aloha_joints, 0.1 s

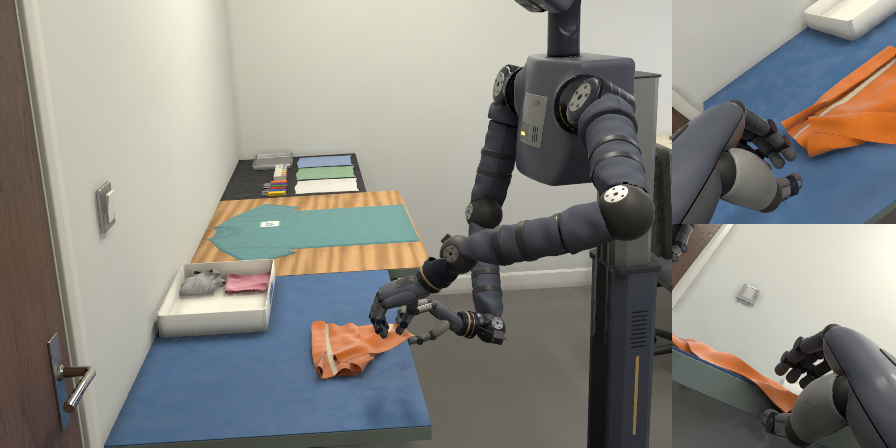R joints 17 2 -94 46 -92 -90 144, 431 23 2, 93 17 -33, 34 -5 94, 36, tips 15 21 124, 21 73 126, 4 72 126, -12 73 122, -28 74 109. L joints 32 63 -61 105 41 -27 39, 516 252 113, 11 -22 -97, -94 29 -17, 12, tips 15 -33 124, 21 -60 125, 4 -61 126, -12 -60 122, -27 -63 109. Torso joints 816. Base. Camera 831 1750 748, -14 -96 -26, -99 15 -6
[0.556, 1.108, -1.066, 1.833, 0.717, -0.463, 0.673, 0.13, 0.015, -0.033, 0.124, 0.021, -0.060, 0.125, 0.004, -0.061, 0.126, -0.012, -0.060, 0.122, -0.027, -0.063, 0.109, 0.288, 0.042, -1.638, 0.806, -1.614, -1.564, 2.518, 0.38, 0.015, 0.021, 0.124, 0.021, 0.073, 0.126, 0.004, 0.072, 0.126, -0.012, 0.073, 0.122, -0.028, 0.074, 0.109, 0.816, 0.000, 0.000, 0.000]

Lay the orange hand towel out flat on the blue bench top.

[0.556, 1.109, -1.066, 1.832, 0.718, -0.462, 0.672, 0.13, 0.015, -0.033, 0.124, 0.021, -0.060, 0.126, 0.004, -0.061, 0.126, -0.012, -0.060, 0.122, -0.027, -0.063, 0.109, 0.293, 0.065, -1.636, 0.861, -1.612, -1.558, 2.485, 0.38, 0.015, 0.021, 0.124, 0.021, 0.073, 0.126, 0.004, 0.072, 0.126, -0.012, 0.073, 0.122, -0.028, 0.075, 0.109, 0.816, 0.000, 0.000, 0.000]
